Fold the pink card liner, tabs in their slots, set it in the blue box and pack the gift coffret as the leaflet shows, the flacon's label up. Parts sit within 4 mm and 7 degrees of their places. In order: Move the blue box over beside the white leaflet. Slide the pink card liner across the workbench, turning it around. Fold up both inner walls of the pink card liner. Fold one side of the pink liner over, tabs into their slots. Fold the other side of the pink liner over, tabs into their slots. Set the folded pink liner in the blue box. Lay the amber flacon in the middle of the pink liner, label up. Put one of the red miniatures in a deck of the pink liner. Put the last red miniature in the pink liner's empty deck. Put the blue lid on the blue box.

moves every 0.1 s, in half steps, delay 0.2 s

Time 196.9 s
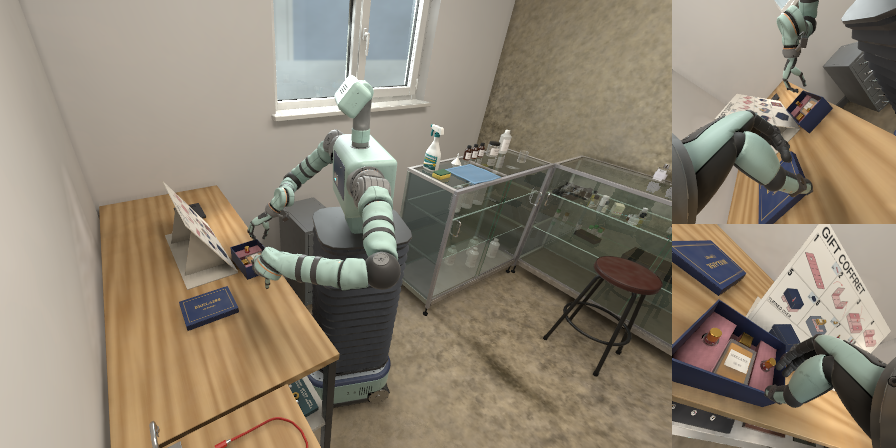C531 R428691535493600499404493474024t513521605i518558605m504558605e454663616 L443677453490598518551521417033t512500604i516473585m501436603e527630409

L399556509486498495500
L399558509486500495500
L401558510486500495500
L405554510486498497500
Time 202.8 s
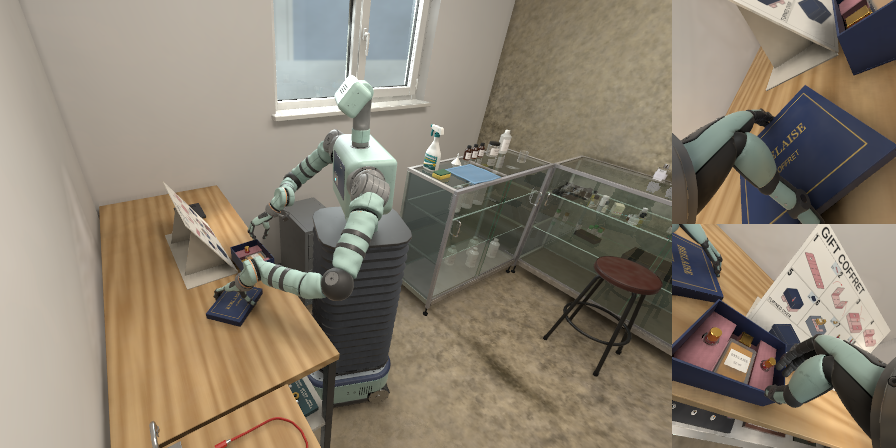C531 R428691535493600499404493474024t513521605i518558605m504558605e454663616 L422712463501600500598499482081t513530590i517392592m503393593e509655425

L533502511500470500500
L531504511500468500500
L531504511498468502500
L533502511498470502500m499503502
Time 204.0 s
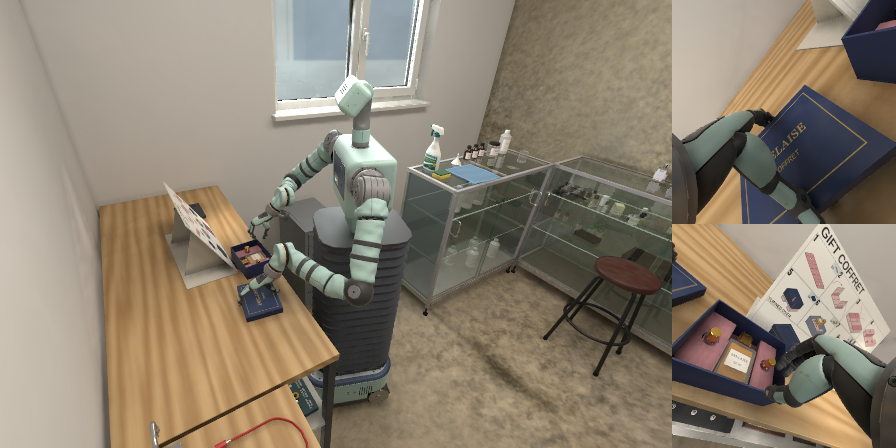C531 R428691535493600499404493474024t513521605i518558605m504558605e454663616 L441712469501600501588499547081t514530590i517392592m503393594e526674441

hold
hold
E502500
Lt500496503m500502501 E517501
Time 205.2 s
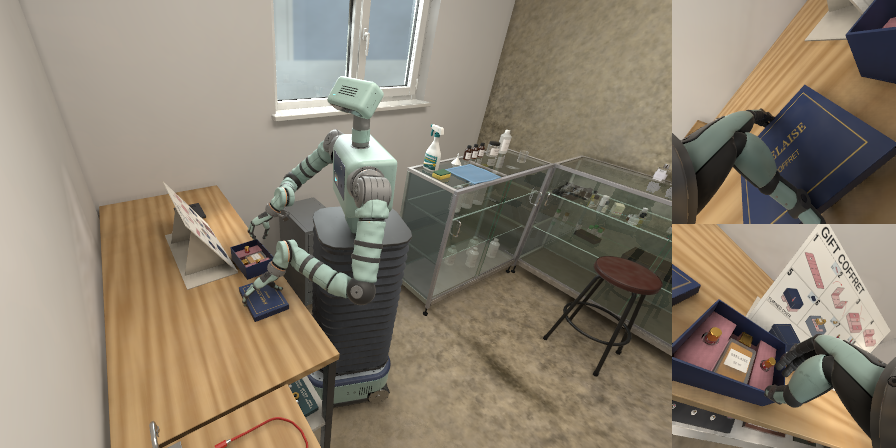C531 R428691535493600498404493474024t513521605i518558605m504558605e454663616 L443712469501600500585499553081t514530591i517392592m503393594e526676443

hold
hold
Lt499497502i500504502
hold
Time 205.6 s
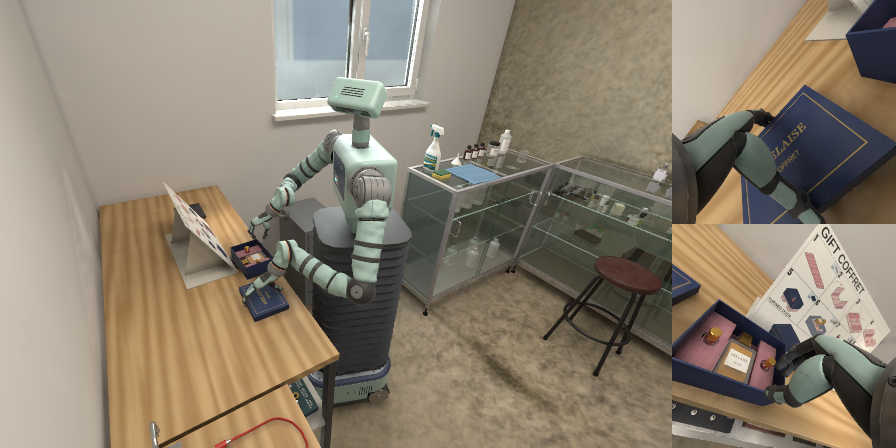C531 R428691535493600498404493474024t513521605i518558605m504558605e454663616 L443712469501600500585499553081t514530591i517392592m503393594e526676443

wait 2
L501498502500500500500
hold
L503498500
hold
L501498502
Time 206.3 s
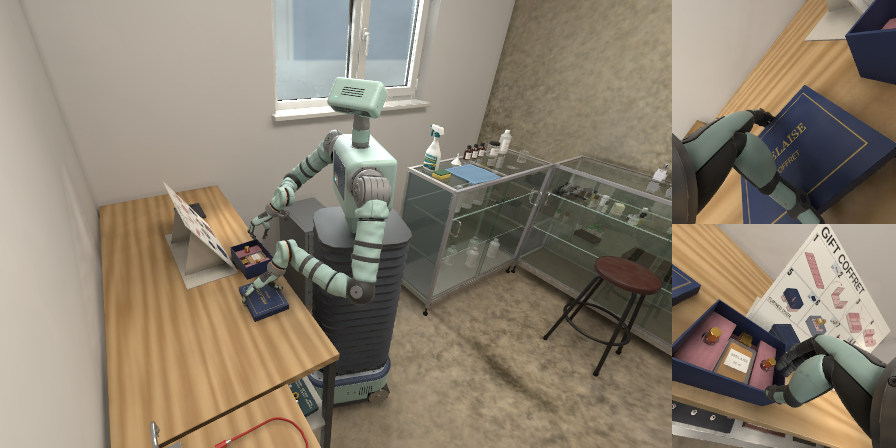C531 R428691535493600499404493474024t513521605i518558605m504558605e454663616 L443712469502600500585499553081t513530590i517393592m503393594e526676444

hold
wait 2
R507474493498494501500t500499500i500501500m500501500 L502500499m500502500
R514448482496486501500t500493500i500507500m500507500 Lt500499501i500501501m500501500
R520426473494480502500t500487500i500512500m500513500 Lt500500499i500499500m500499500
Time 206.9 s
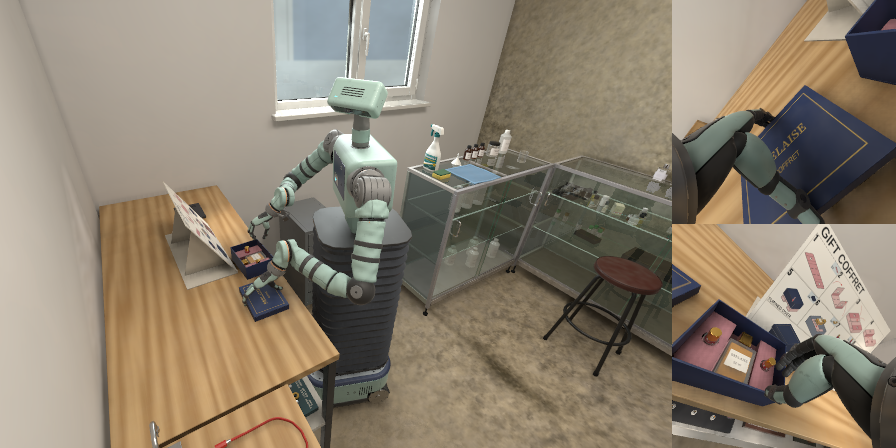C531 R428689534492600498404492472024t513521605i518558605m504558605e454663615 L443712470501600500585499553081t513530590i517393592m503393594e526676444

R524408468492476503500t500483500i500516500m500516500e470474475 L502496499t500501499i500499499m500499499
R528398463491474501500m500512500e462466468 L502474499500500503500t500502498i500499498m500498498
R528394460491470501500 L502452496501502504500t500501499i500499499
R528396456490466503500 L509450481503518510500m500497498
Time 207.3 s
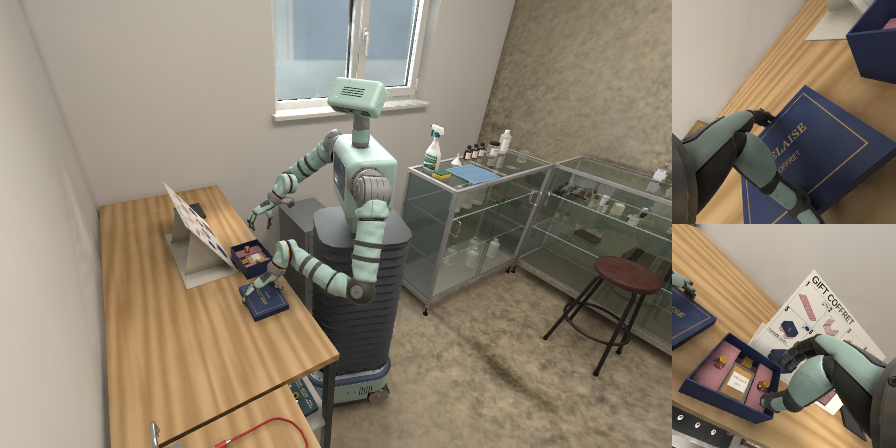C531 R433670527492599491411489456055t513506605i518573605m504573605e448657610 L443710469501600500585499553081t513531589i518392591m503392593e526676443

R525406448490462503500 L516462467503534518500
R518444438490460503500 L517476458505540521500m500499499
R506486429487458502500 L518488456506544523500
R493534431485458503500 L518490456506546523500
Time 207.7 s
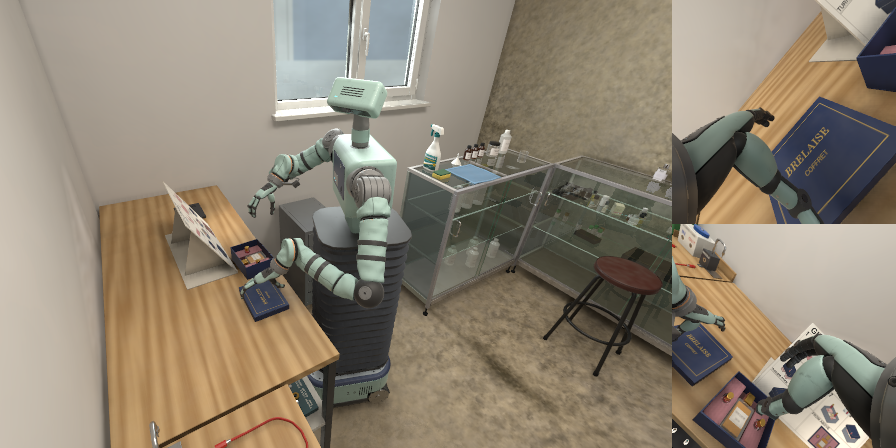C531 R438652515494598482427483434060t513503605i518575605m504575605e441649601 L445702463490599503594508534081t513531588i518390590m503389591e534665429

R483574438486464505500 L516492457506546523500
R476596449488470504500 L514492458506544523500i500500499
R475604454490474503500 L514492461506540523500
R475606454491476501500 L512494469506532518500
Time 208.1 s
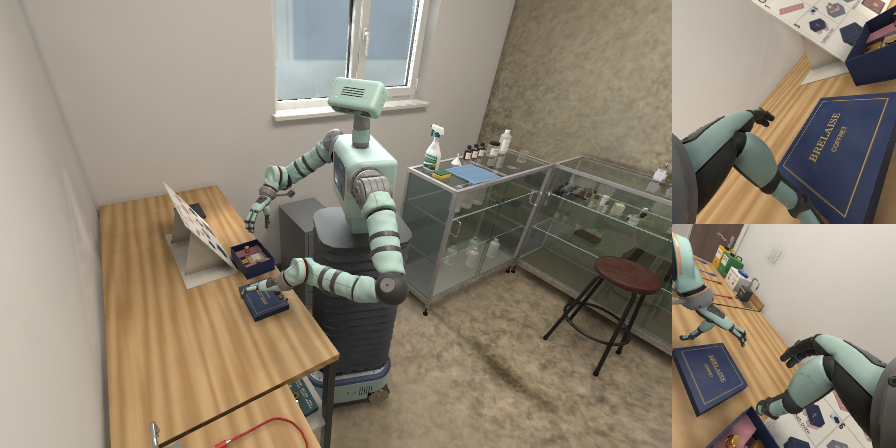C531 R435665500499596472449475418060t513503605i518575605m504575605e446657600 L448701453476596514597524500081t513531588i518390590m503389591e545645415

R476606456491476501500 L509494479504522512500
R477600457492476503500 L505494489502512506500
R481592462492480503500 L502496499
R486570473494484502500
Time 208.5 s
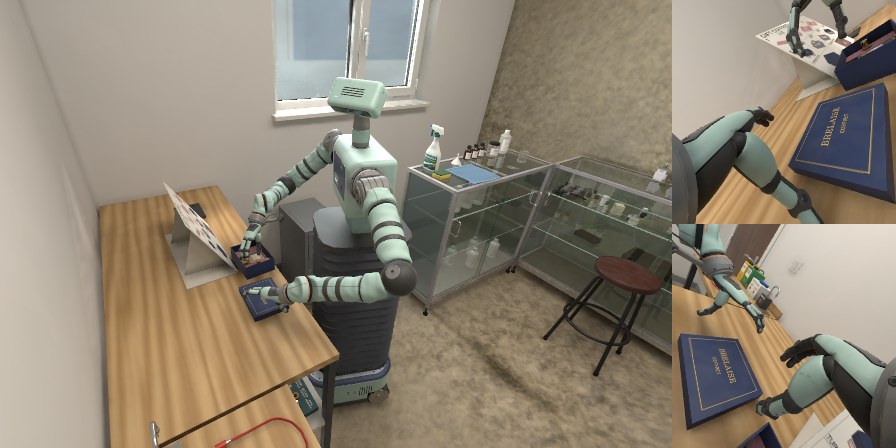C531 R430688489504594467466470411060t513503605i518575605m504575605e449660596 L449700448470593521593534484081t513531588i518390589m503389591e545634411

R488548484497490502500
R494524495498496501500
R500508503
hold
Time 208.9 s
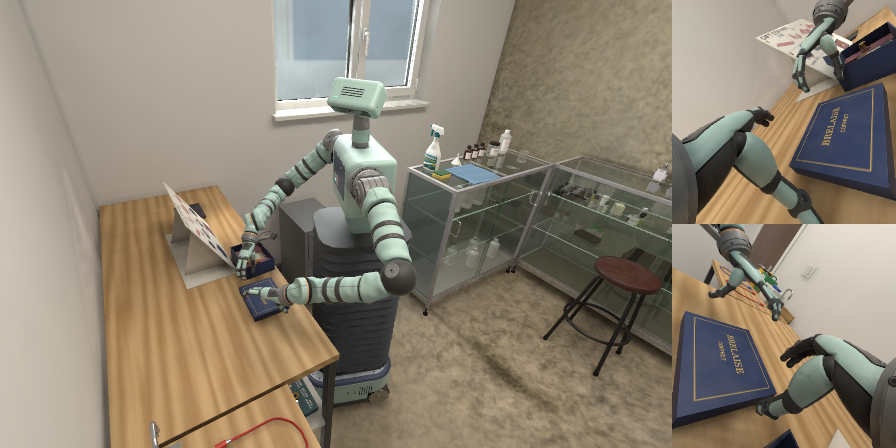C531 R427699484506593464474467409060t513503605i518575605m504575605e448659591 L449700448470593521593534484081t513531588i518390589m503389591e545634411

R502498503
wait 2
Lt500499501i500500501
Lt500496505i500505506m500503503
Lt502490509i500510509m500510508
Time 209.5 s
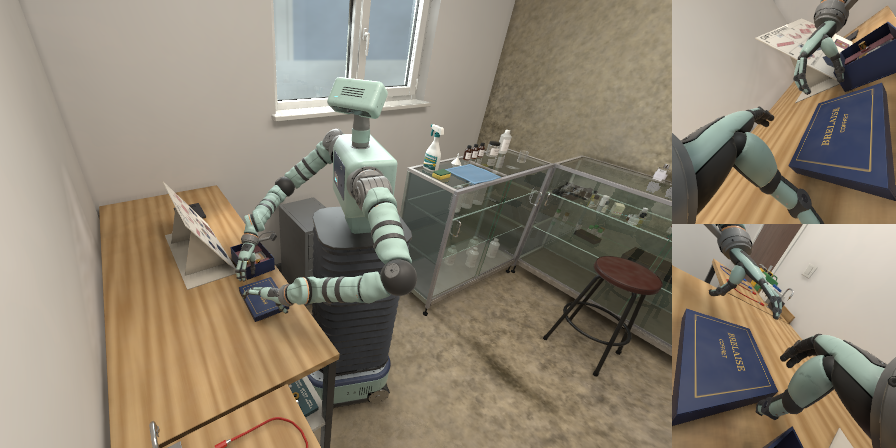C531 R427699484506593464473467409060t513503605i518575605m504575605e448659591 L449700448470593521593534484081t513531589i518390589m503389591e545634411

Lt501484512i500517512m500516512
Lt500483510i500517510m500517511
Lm500513507
Lt499493503
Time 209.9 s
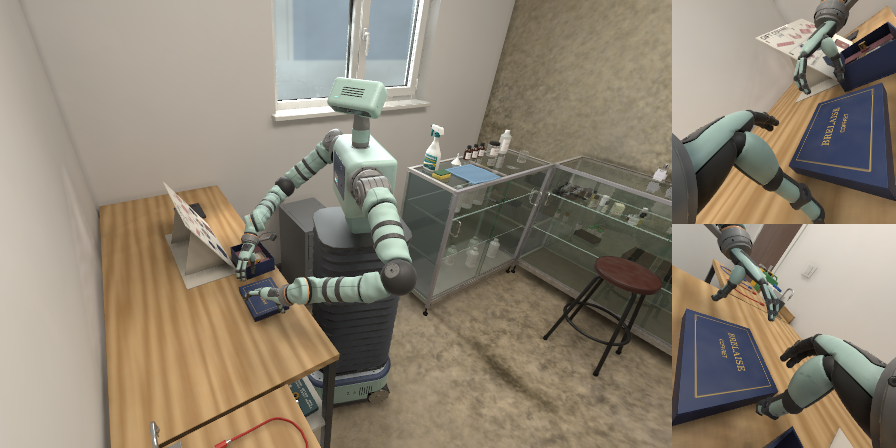C531 R427699484506593464473467409060t513503605i518575605m504575605e448659591 L449700448470593521593534484081t514517600i518405601m503403602e545634411

hold
Lt500499501
R503506500 L500506503t500493501i500509501m500507500
R504524499 L496522505t500491501m500512500
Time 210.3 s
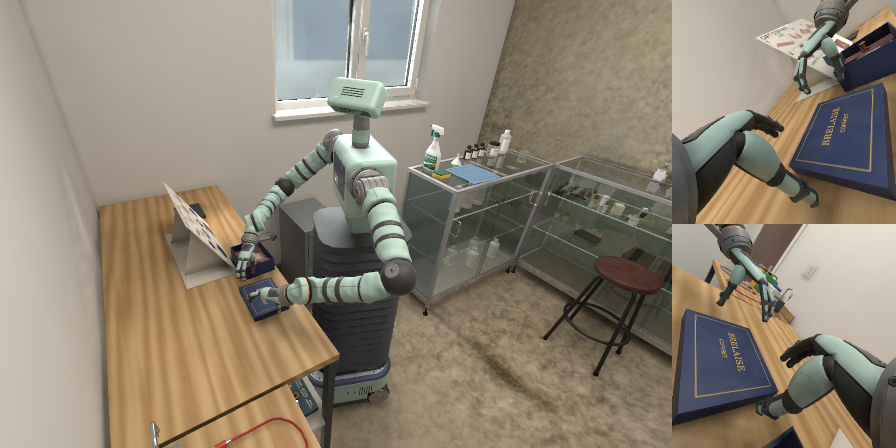C531 R427699484506593464473467409060t513503605i518575605m504575605e448659591 L449700448470593521593534484081t513510603i517411604m503410605e545634411

R504536499498500501500 L495530506500502500500t500488501i500508501m500513500
R502534499 L497532507t500490500i500506500m500506500
R502524499 L501522504t500497501
Lt500490501i500512500m500504500
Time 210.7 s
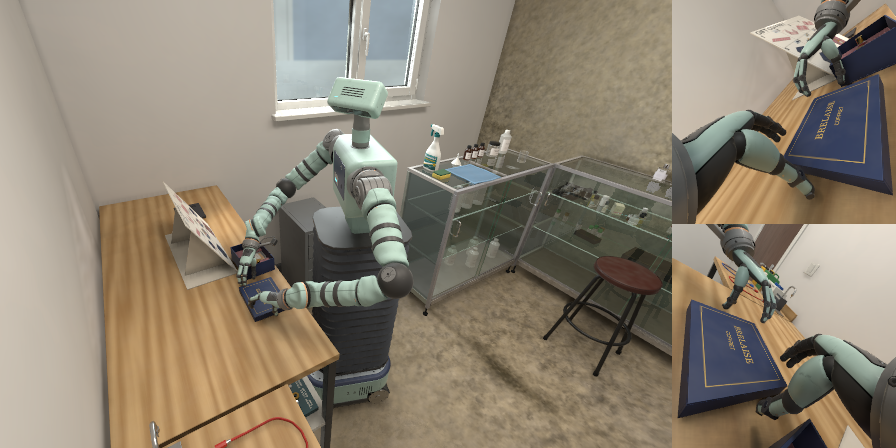C531 R427707483506593464474466410060t513503605i518575605m504575605e450661589 L448707449470593522593534483065t513500606i517421605m503423605e543639412

R502500503 L502498503t500505498i500501500m500502500
Lt500502499
hold
R503496498 L498496504t500499500i500501500m500501500
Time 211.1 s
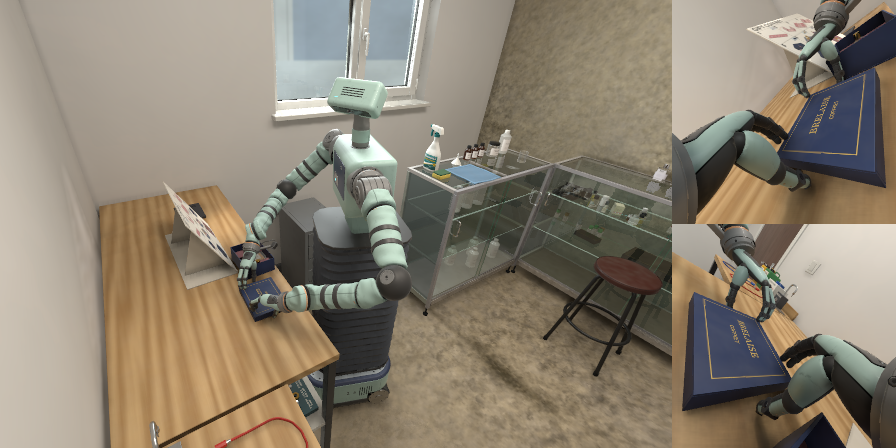C531 R428708483506593464474466410060t513503605i518575605m504575605e450661589 L449708449470593521593534483060t513498605i517426605m503425605e543640413

R507496493 L494496512t500484500i500512500m500506500
R509496489 L493496515t500500499i500499500m500499500
R510496490 L495498513t500501499i500497500
R509496491 L495498513
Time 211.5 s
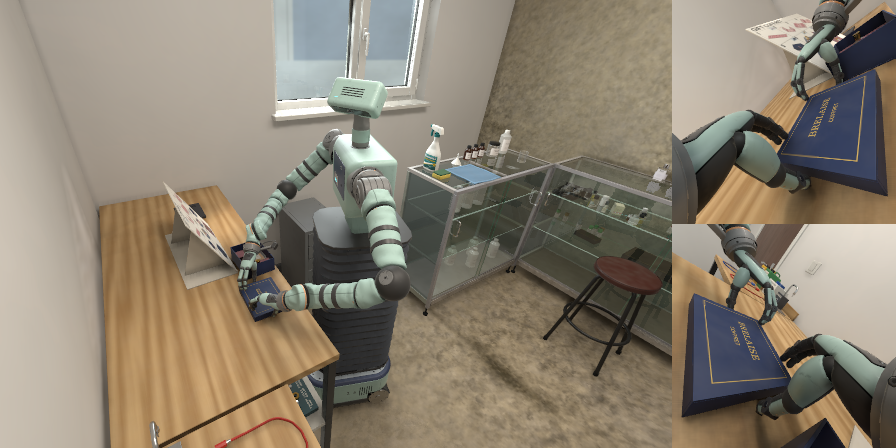C531 R429708481506593464474466410060t513503605i518575605m504575605e451661587 L447708451470593521593534483049t513491605i517431605m503428605e542641413

R509496491 L496496512t500503500
R507496495 L497496510i500499500
R504498499t502503500
Lt503498501
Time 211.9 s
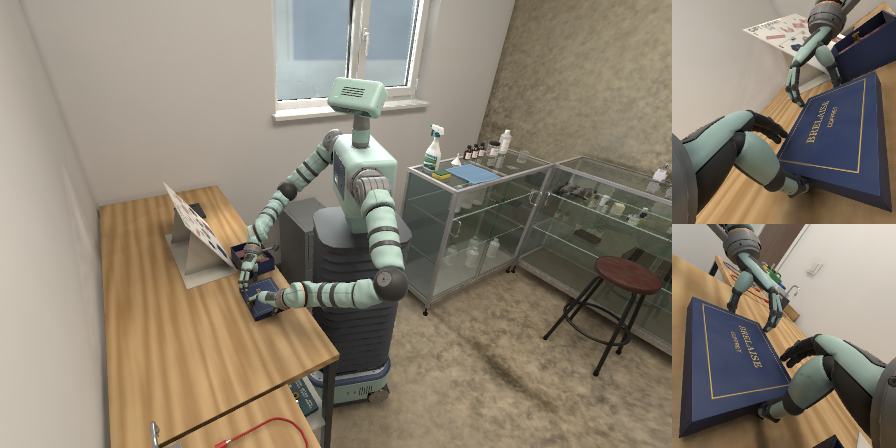C531 R430708479506593464474466410063t511500604i518575605m504575605e452662586 L446708452470593521593533483062t510499604i517425605m503424605e541643414

Rt503505501 L501498504t504497501
R503498500500502500500t504505501 Lt504496501
Rt504506501 Lt505495501
Rt505506501 Lt505494500
Rt505506501 Lt506494500
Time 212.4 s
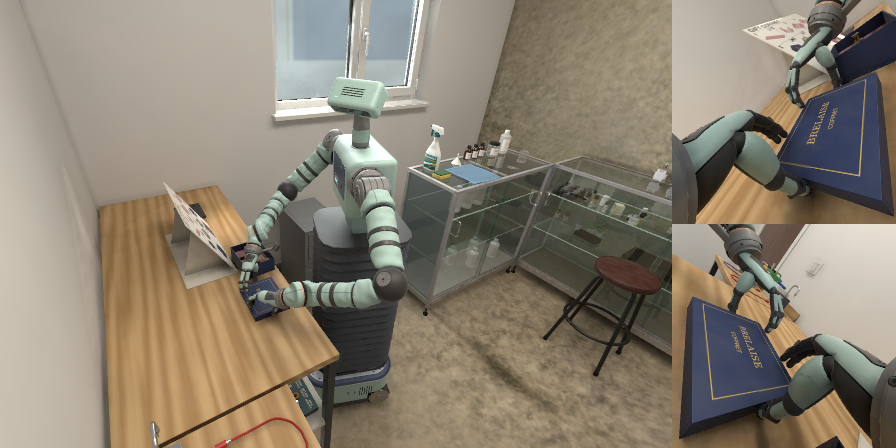C531 R430708479505593464473467410062t510500604i518575605m504575605e452662586 L446708452471593521593533483063t510500604i517425605m503424605e541642414

R503484500t506507501 L502486506
R507462503 L504464509t506494501
R511444505t506508500 L507444510t507493501
R512434506t507508500 L510432510
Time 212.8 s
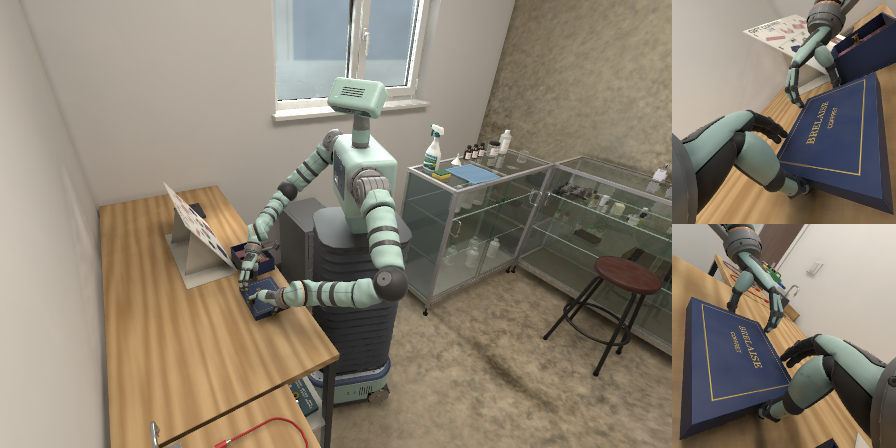C531 R430705479505593464473467410062t511501604i518575605m504575605e451662587 L446705453471593521593533483062t511499604i517425605m503424605e542641413

R509432513 L506430518t507492501
R500438524t507508501 L498436531e494476492
R491452539499498498500t507508501 L488452545503498500500t507491501e484504499
R481474553t508508501 L478474559503496500500t508491501e475540510
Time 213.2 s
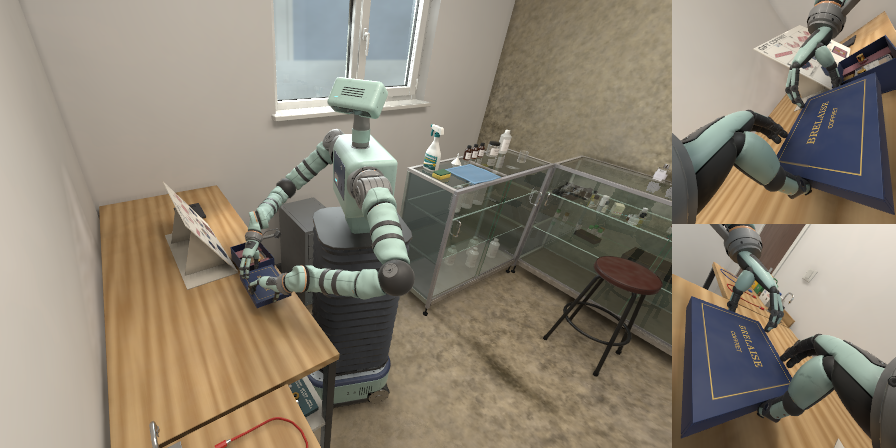C531 R431691483505593464473467410061t511502604i518575605m504575605e449659592 L448691456471593521593533482062t511499604i517425605m503424605e542633410

R476488559497498500500t508509501 L474490567501496502500e469562519
R474494560497496500500 L473494568501496502500t508490500
R474496560 L474494570
R474496560499498498500t508510500 L473494568501496502500t508490500
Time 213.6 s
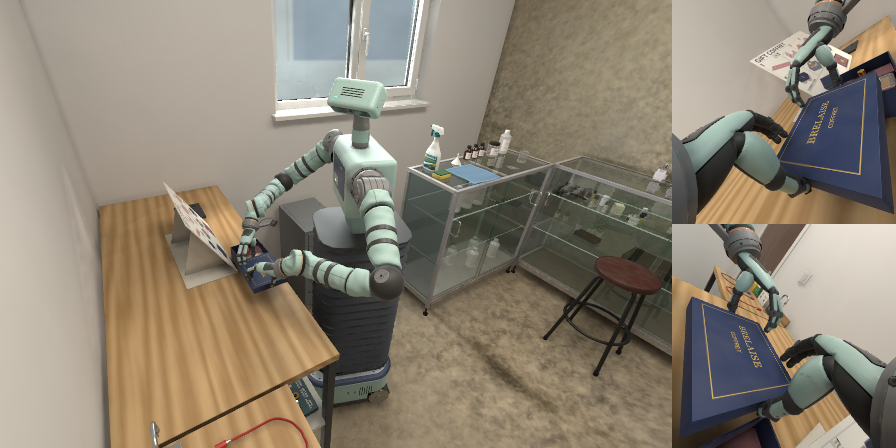C531 R425688495506593464476466409062t511501604i518575605m504575605e445656603 L442689469470593520593533485062t511499604i517425605m503424605e536643413

R474498560t509510500 L471496570t509490500
R472498561500498500500t509511500e502488545 L472496571501496502500t509490501
R472496561499498498500 L472496571
R474496560499498498500 L471496570502496499500
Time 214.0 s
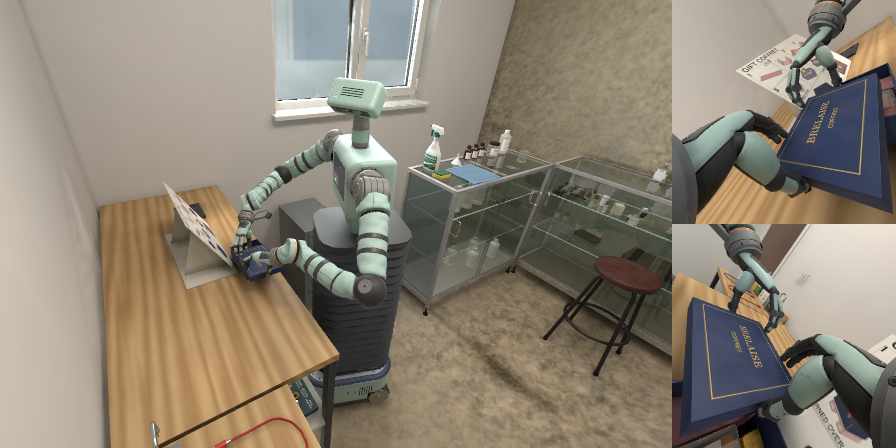C531 R418689509506593465478467408061t512502604i518575605m504575605e444652615 L436688483469593520593534487061t512498604i517425605m503424605e527657422

R474498560499498498500t509511501 L471498570
R473498558499498498500 L474498570501496502500t509489500
R477498553t510511501 L475496565t510488500
R481498545t510512500 L479496554501496502500
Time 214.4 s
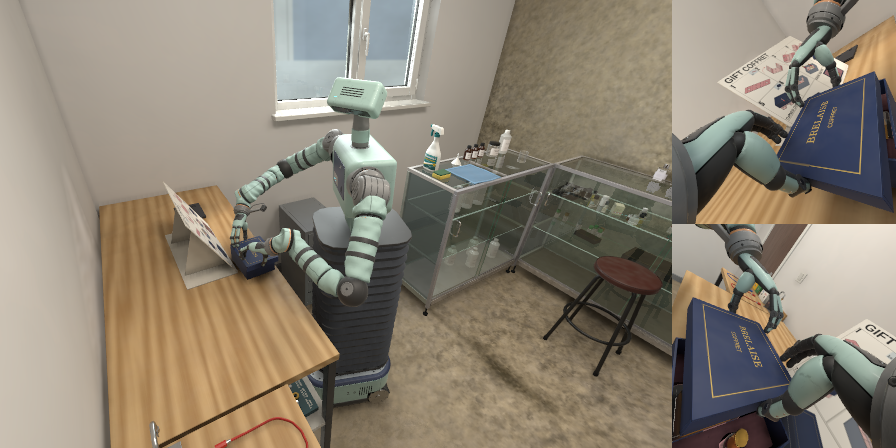C531 R412689523508593465480467408061t512502604i518575605m504575605e445649624 L430689497469593519594533488062t512498604i517425605m503424605e516667433

R489498530499500498500 L486496539
Lt510488500
R503496498500500500500
Rt510513500
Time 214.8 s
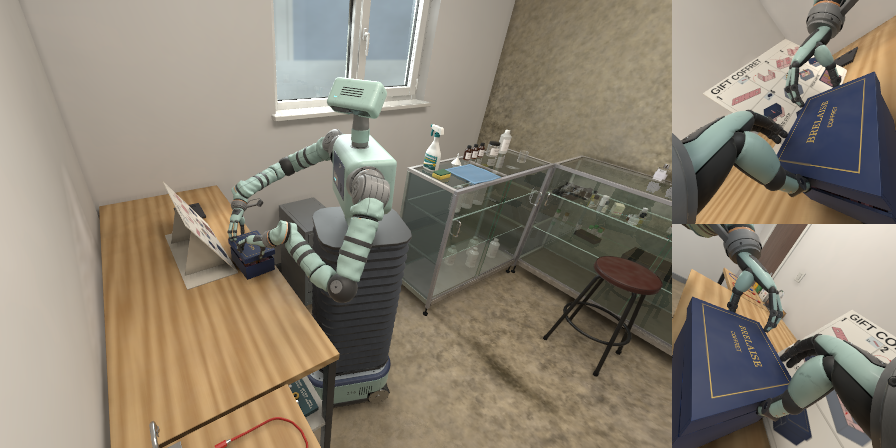C531 R408689530508593465481467408061t512502604i518575605m504575605e447648627 L426689504469593518594533489061t512498604i517425605m503424605e512671440

hold
L499496506
Lt510488500
R506500491503502498500 L499502498507498500500
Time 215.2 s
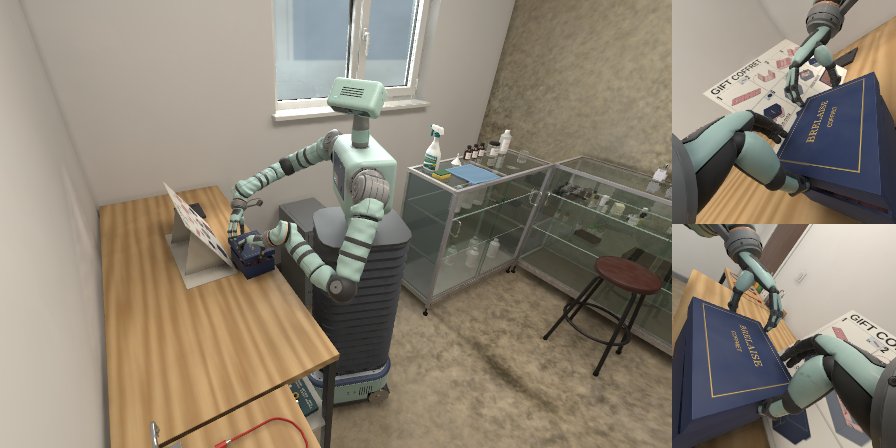C531 R408689530508593465481467407060t512503604i518575605m504575605e447648627 L426688504469593518594533489061t512497604i517425605m503424605e512671440

R505504479511504495500 L498514487517500496500e508488480
R504510475513504494500 L498520484517500496500e508486480
R506516484 L500520493t511488500
R508512494t510513500 L501514504
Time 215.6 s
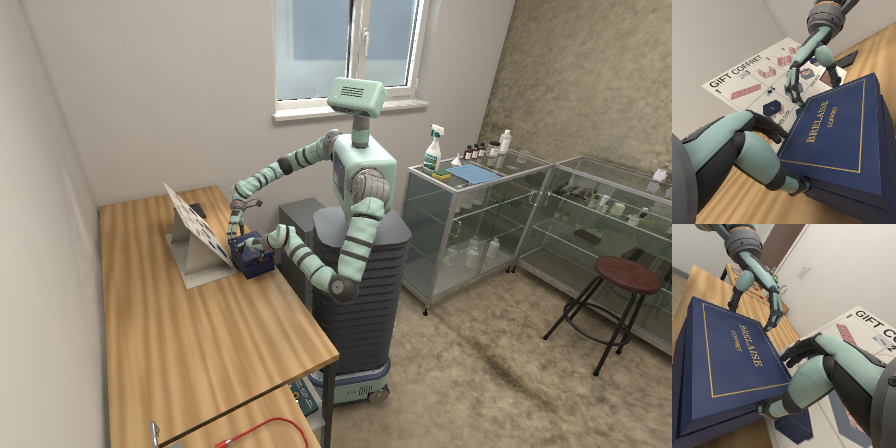C531 R408690528510595472479474406060t512503604i518575605m504575605e444646624 L426691502472592525595531491060t512497604i517425605m503424605e513669436

R507506503 L499504513
R505502507496502498500t511513500 L500498517500498500500
R506502505 L499498516499498498500t511487500
R507504503495500496500 L499498513499498498500
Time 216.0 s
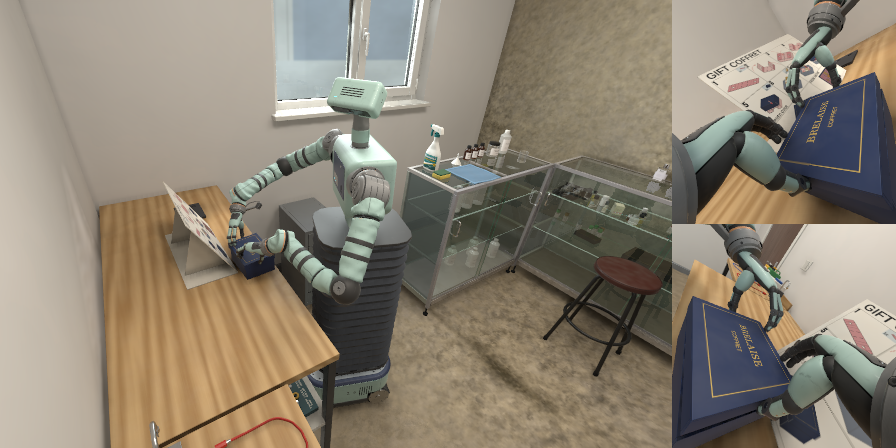C531 R408693529511595472479474406060t512503604i518575605m504575605e445647624 L426694502472593525595531491061t512497604i517425605m503424605e514669437

R506504501 L499498513499498498500
R507504503493502497500 L499498513497498500500
R506504505491502501500 L500498514495498503500
R508504504492502503500 L502498513495498503500
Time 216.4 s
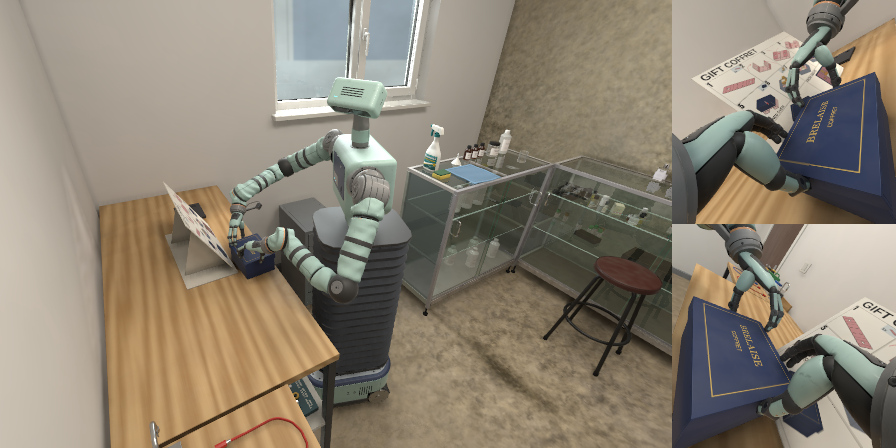C531 R408694530512594469479472406060t513503604i518575605m504575605e446649625 L426694504473594523595529490061t512497604i517425605m503424605e512670439

R508504501494502502500 L503500510496498505500
R508506497496502501500 L501504509
R507508495 L500508507
R505510494 L499510506
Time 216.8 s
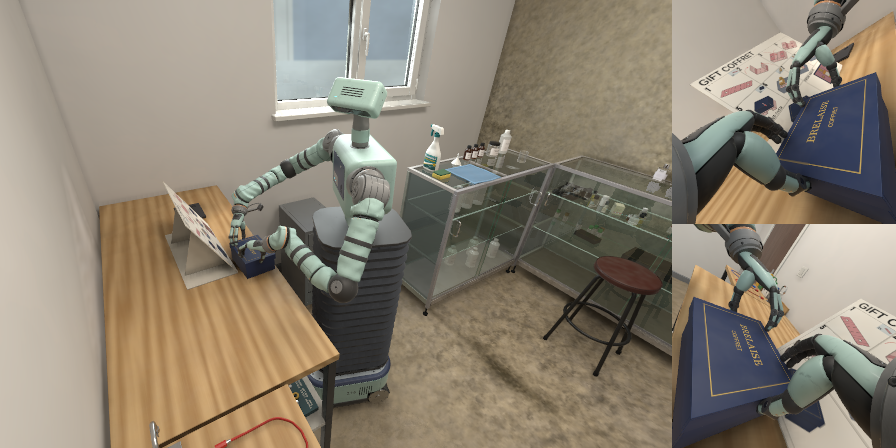C531 R408696531510593466480468407060t513503604i518575605m504575605e449652626 L427695505471594519594531489060t512497604i517425605m503424605e513671441

R504508492 L498508504
R506504491 L500506503
R507502493 L500504503
R507502493 Lt512487500
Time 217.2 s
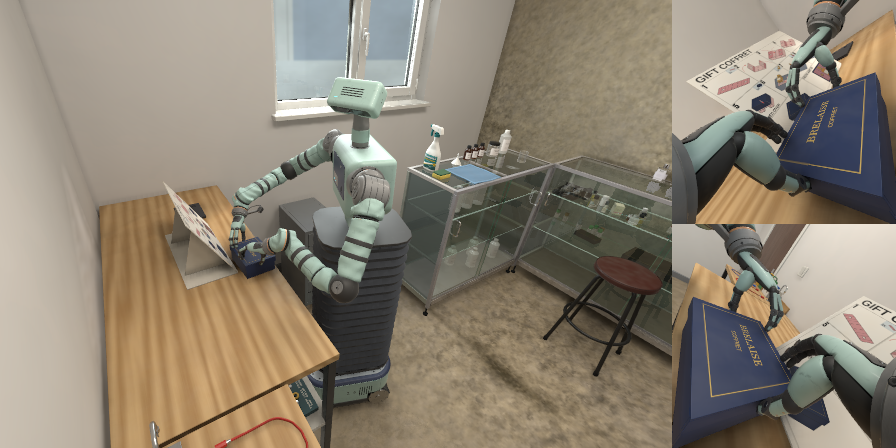C531 R408698531510593466480468407060t513503604i518575605m504575605e449653625 L427698504471594519594531489060t512497604i517425605m503424605e513672441

hold
hold
R494498509497502500500m500501500 L512496489i500499500
R484494526 L524492475
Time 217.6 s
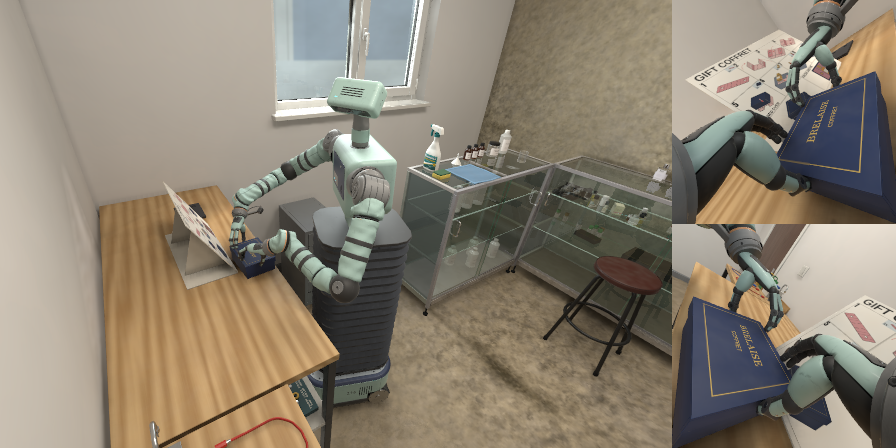C531 R408698531510593466480468407060t513503604i518575605m504575605e449653625 L426698504471594519594531489060t513497604i517425605m503424605e513672441

R488472538 L535472473t507491500
R496448547t501502500 L545450478t500499500
R502436545t493492500 L545438488500500500500t492509500
R508434539t491489500 L538436495t490511500e505482477
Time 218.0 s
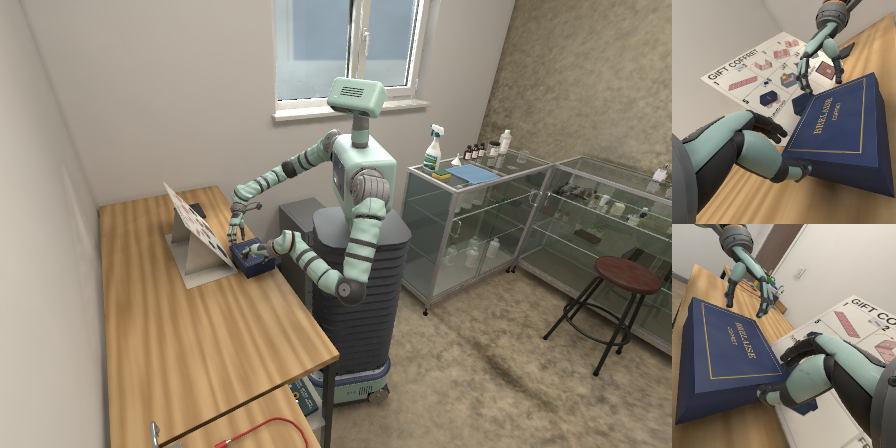C531 R405693538509593464479467408049t522514604i518575605m504576605e450650631 L434692499470593520594532490049t523486605i517424605m503424605e520669435

R508446529t492490500 L528448498t492510500e500484483
R506462518 L520464498e499492491
R504480509 L512480499e499496496
hold
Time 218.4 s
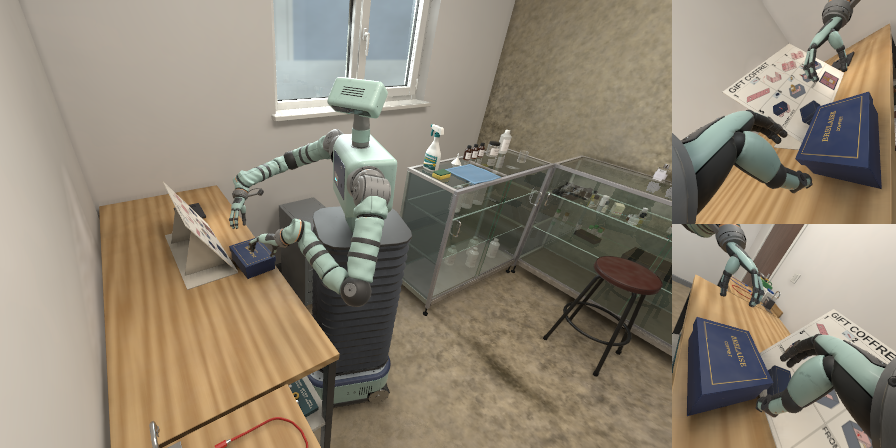C531 R406682545509593464479467408060t514504605i518575605m504576605e451643639 L440681498471594520594532490060t514497605i517424605m503424605e521666431

hold
hold
hold
hold
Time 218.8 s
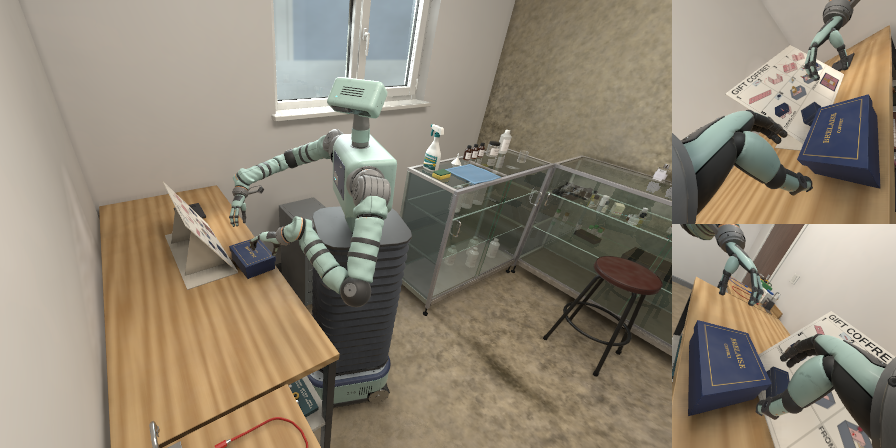C531 R407681546510593464479467408060t513503605i518575605m504576605e451643639 L440681498471594520594532490061t513498605i517424605m503424605e521666431

hold
R502496499
hold
hold
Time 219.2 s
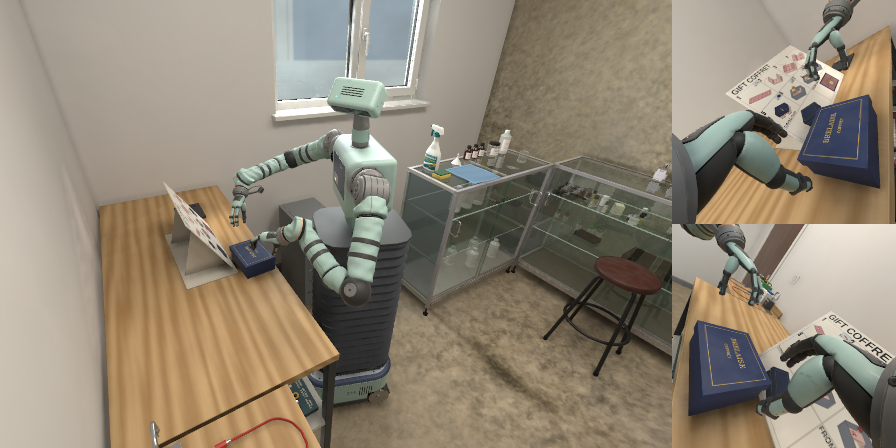C531 R407681545510593464479467408060t513503605i518575605m504576605e451643639 L440681498471594520594532490061t513498605i517424605m503424605e521666431

hold
hold
hold
hold
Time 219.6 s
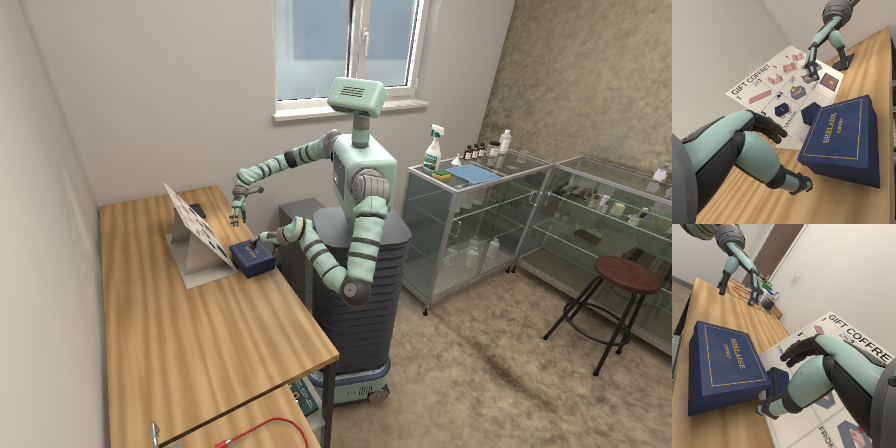C531 R407681545510593464479467408060t513503605i518575605m504576605e451643639 L440681498471594520594532490061t513498605i517424605m503424605e521666431

done
